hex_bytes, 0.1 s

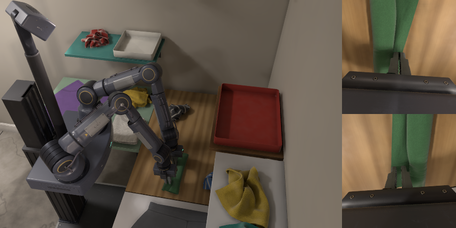R -44 1389 928, 11 99 -3, 97 -12 -22, 10. L -8 1391 1050, 12 99 -3, -97 12 22, 3. Base. Camera 2154, -1 70 72, 100 2 0

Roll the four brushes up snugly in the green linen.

7FF7F17FE800800800DFA802810802800800800EB0800800800
